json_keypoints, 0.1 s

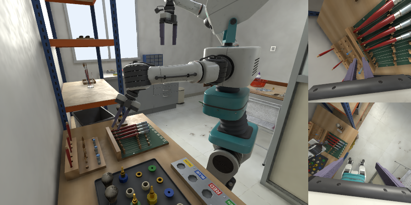R 440 -28 1338, 0 0 -100, 0 -100 0, 128. L 466 430 923, 19 51 -84, -66 -57 -49, 20. Base. Camera -148 869 1316, 59 -73 -34, -78 -62 -2
{"right": {"points": [439.7, -27.7, 1457.9, 439.8, 46.5, 1338.0, 439.8, -101.5, 1337.8]}, "left": {"points": [443.5, 369.5, 1023.6, 453.0, 418.8, 912.7, 479.6, 441.8, 932.6]}, "base": [0.0, 0.0, 0.000]}

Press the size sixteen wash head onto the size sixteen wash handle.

{"right": {"points": [439.6, -27.8, 1457.8, 439.6, 46.3, 1337.8, 439.6, -101.7, 1337.7]}, "left": {"points": [448.9, 389.1, 1025.9, 461.6, 433.4, 913.3, 483.2, 460.7, 933.7]}}
